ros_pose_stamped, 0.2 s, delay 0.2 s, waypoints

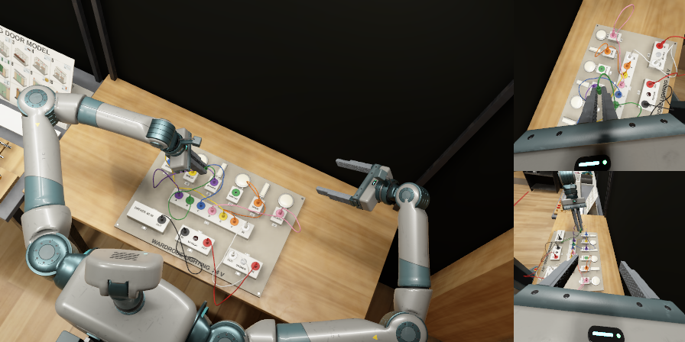R 630 -309 386, 14 80 -59, 98 -17 0, 100. L 560 72 196, 21 -42 -89, -90 -44 0, 11. Base. Camera -93 -246 1751, 42 9 -90, 42 -90 11
right_pose: {position: {x: 0.6301, y: -0.3091, z: 0.3864}, orientation: {x: -0.683, y: -0.572, z: -0.348, w: 0.292}}
right_gripper: {position: 0.1000}
left_pose: {position: {x: 0.5595, y: 0.0719, z: 0.1956}, orientation: {x: 0.824, y: -0.514, z: 0.204, w: 0.126}}
left_gripper: {position: 0.0106}
base: {forward: 0.0000, left: 0.0000, turn_left: 0.000}

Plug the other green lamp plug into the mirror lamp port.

right_pose: {position: {x: 0.6305, y: -0.3085, z: 0.3862}, orientation: {x: -0.683, y: -0.572, z: -0.348, w: 0.292}}
left_pose: {position: {x: 0.5918, y: -0.0259, z: 0.1174}, orientation: {x: 0.808, y: -0.470, z: 0.307, w: 0.177}}
left_gripper: {position: 0.0003}
base: {forward: 0.0002, left: -0.0002, turn_left: 0.001}
